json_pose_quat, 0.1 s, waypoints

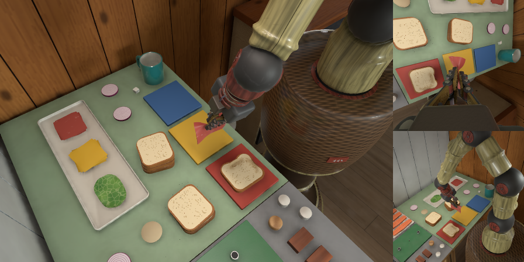R 161 -383 185, -33 -21 -92, -83 -40 38, 3. Base. Camera 616 -441 759, -59 2 -80, 3 100 0
{"arm": {"position": [0.161, -0.383, 0.185], "rotation": [0.179, 0.832, -0.519, -0.084], "gripper": 0.003}, "base": [0.000, 0.000, 0.000]}

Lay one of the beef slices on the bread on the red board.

{"arm": {"position": [0.178, -0.332, 0.119], "rotation": [0.189, 0.862, -0.461, -0.095], "gripper": 0.006}, "base": [0.000, -0.001, 0.001]}
